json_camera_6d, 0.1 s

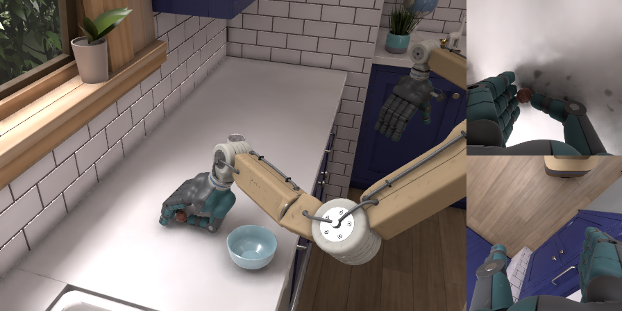R 623 -113 1585, -1 85 53, -89 23 -39, 156, tips 0 -96 181, 43 93 184, 14 93 184, -14 93 184, -43 93 184. L -102 181 1176, -38 67 64, 81 57 -12, 31, tips 0 -12 164, 43 -69 184, 14 -69 184, -14 -69 184, -43 -69 184. Camera 787, 1 -85 -53
{"right": {"position": [0.623, -0.113, 1.585], "rotation": [0.451, 0.479, -0.753, -0.893, 0.233, -0.386], "gripper": 0.156, "thumb": [0.000, -0.096, 0.181], "index": [0.043, 0.093, 0.184], "middle": [0.014, 0.093, 0.184], "ring": [-0.014, 0.093, 0.184], "little": [-0.043, 0.093, 0.184]}, "left": {"position": [-0.102, 0.181, 1.176], "rotation": [0.445, -0.473, 0.760, 0.811, 0.574, -0.118], "gripper": 0.031, "thumb": [0.000, -0.012, 0.164], "index": [0.043, -0.069, 0.184], "middle": [0.014, -0.069, 0.184], "ring": [-0.014, -0.069, 0.184], "little": [-0.043, -0.069, 0.184]}}

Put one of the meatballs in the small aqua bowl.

{"right": {"position": [0.623, -0.113, 1.585], "rotation": [0.451, 0.480, -0.753, -0.893, 0.232, -0.387], "gripper": 0.156, "thumb": [0.000, -0.096, 0.181], "index": [0.043, 0.093, 0.184], "middle": [0.014, 0.093, 0.184], "ring": [-0.014, 0.093, 0.184], "little": [-0.043, 0.093, 0.184]}, "left": {"position": [-0.103, 0.181, 1.176], "rotation": [0.445, -0.473, 0.760, 0.811, 0.573, -0.118], "gripper": 0.029, "thumb": [0.000, -0.013, 0.164], "index": [0.043, -0.066, 0.184], "middle": [0.014, -0.066, 0.184], "ring": [-0.014, -0.066, 0.184], "little": [-0.043, -0.066, 0.184]}}
